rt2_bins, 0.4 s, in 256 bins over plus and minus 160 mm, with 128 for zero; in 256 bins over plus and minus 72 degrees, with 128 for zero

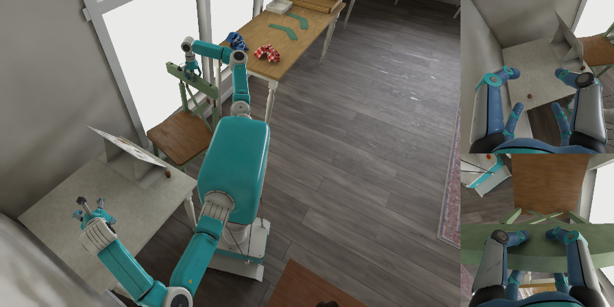R 407 -587 352, -2 0 -100, 28 -96 0, 36, tips 0 -26 122, 27 0 122, 0 23 122, -23 0 122. L 415 406 487, 63 -45 -63, -10 -85 51, 76, tips 0 45 123, 44 0 123, 0 -44 123, -44 0 123. Base. Camera -113 668 1302, 14 -61 -78, -97 -23 1

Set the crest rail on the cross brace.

0 124 91 130 128 128 123 213 128 128 128 128 128 128 128 128 128 128 128 128 128 128 128 128 128 128 103 128 128 128 128 128 128 128 128 128 128 128 128 128 128 128
